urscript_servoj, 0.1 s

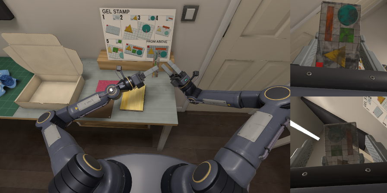R joints 37 61 36 101 92 72 72, 557 -79 243, 43 73 54, 63 18 -75, 96. L joints 51 93 82 113 142 4 -18, 533 -15 232, 51 -83 22, -64 -19 75, 75. Torso joints 478. Base. Camera 46 3 681, 58 3 -81, 5 -100 0
servoj([0.6411, 1.0711, 0.6274, 1.7615, 1.5982, 1.2574, 1.2548]) # right
rq_move(32) # right
servoj([0.8865, 1.6212, 1.4287, 1.9664, 2.4827, 0.0619, -0.3195]) # left
rq_move(80) # left
set_torso([0.478])
set_base([0.000, 0.000, 0.0000])

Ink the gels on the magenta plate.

servoj([0.5951, 1.0940, 0.6507, 1.7761, 1.6544, 1.2195, 1.2019]) # right
servoj([0.8852, 1.6292, 1.4298, 1.9779, 2.4849, 0.0916, -0.3140]) # left
rq_move(103) # left
